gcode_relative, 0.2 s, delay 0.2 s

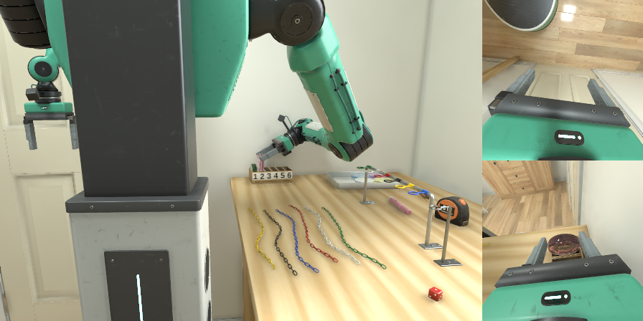R 621 -233 102, -10 87 -48, 99 12 1, 66. L 315 388 202, 0 0 -100, 0 100 0, 110. Base. Camera -571 -141 333, 98 -1 -20, -1 -100 -1

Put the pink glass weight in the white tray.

T1 G91 G1 X-1.1 Y-24.2 Z9.0 A-6.8 B-1.5 C0.6 S55.6
